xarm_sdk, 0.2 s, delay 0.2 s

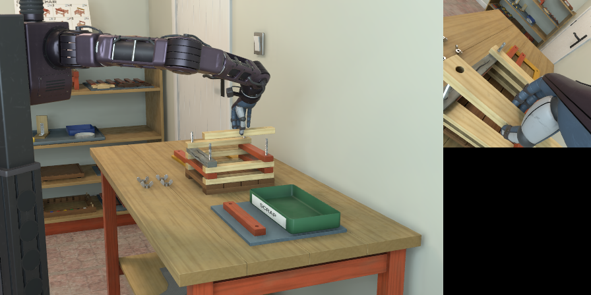R 440 -436 187, 0 0 -100, 57 82 0, 25, tips 13 21 104, 18 58 105, 3 58 105, -11 58 102, -23 55 92. Base. Camera -1029 -1426 544, 79 57 -23, 58 -81 -1
arm.set_servo_cartesian([439.7, -436.0, 186.9, 179.8, 0.0, 145.0])
arm.set_gripper_position(260)
arm.move_thumb(13.2, 21.0, 104.0)
arm.move_index(17.8, 58.2, 105.2)
arm.move_middle(2.9, 58.4, 105.1)
arm.move_ring(-10.7, 58.5, 101.7)
arm.move_little(-22.7, 54.5, 92.0)
base.move(0.0, 0.0, 0.0)

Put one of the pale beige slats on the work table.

arm.set_servo_cartesian([435.3, -388.2, 186.8, 179.8, -0.1, 145.3])
arm.set_gripper_position(107)
arm.move_thumb(13.2, 37.3, 99.7)
arm.move_index(17.4, 48.6, 102.8)
arm.move_middle(3.8, 53.7, 103.6)
arm.move_ring(-10.7, 55.5, 101.2)
arm.move_little(-22.8, 54.8, 92.0)
base.move(-0.1, 0.0, 0.0)
